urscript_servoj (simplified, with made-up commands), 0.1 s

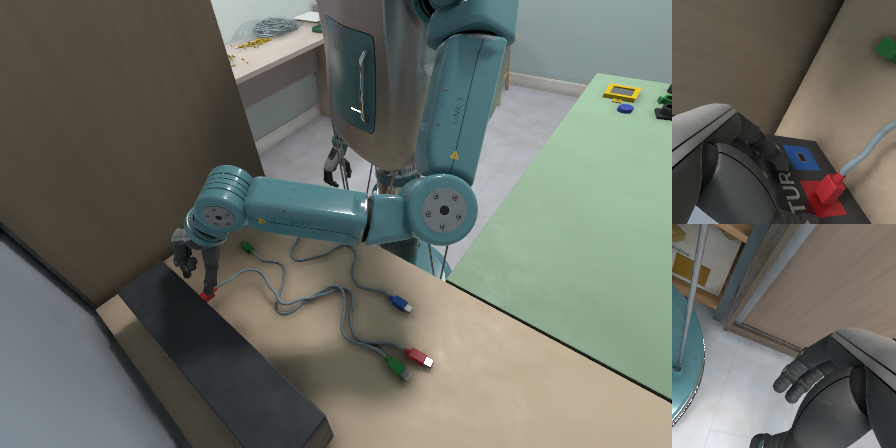R joints -43 14 -5 89 0 -20 15, 52 -281 571, -29 0 -96, 96 0 -29, 43, tips 15 18 124, 21 76 125, 4 76 125. L joints 36 31 -32 95 45 -62 -43, 559 199 877, 36 19 -91, -43 90 2, 31, tips 16 -15 124, 15 -78 125, 6 -43 74. Torso joints 337. Base. Camera 452 642 1339, -25 -66 -70, -89 44 -10
right: servoj([-0.7482, 0.2462, -0.0895, 1.5551, 0.0053, -0.3437, 0.2555])
right: rq_move(142)
right: set_thumb([0.015, 0.018, 0.124])
right: set_index([0.021, 0.076, 0.125])
right: set_middle([0.004, 0.076, 0.125])
left: servoj([0.6197, 0.5448, -0.5548, 1.6541, 0.7885, -1.0839, -0.7497])
left: rq_move(172)
left: set_thumb([0.016, -0.015, 0.124])
left: set_index([0.015, -0.078, 0.125])
left: set_middle([0.006, -0.043, 0.074])
set_torso([0.337])
set_base([0.000, 0.000, 0.0000])

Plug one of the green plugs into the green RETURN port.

right: set_middle([0.004, 0.075, 0.125])
left: servoj([0.6371, 0.5630, -0.5626, 1.6444, 0.8720, -1.0859, -0.8397])
left: rq_move(202)
left: set_thumb([0.016, -0.024, 0.124])
left: set_index([0.016, -0.070, 0.125])
left: set_middle([0.006, -0.043, 0.075])
set_base([0.000, 0.000, 0.0004])
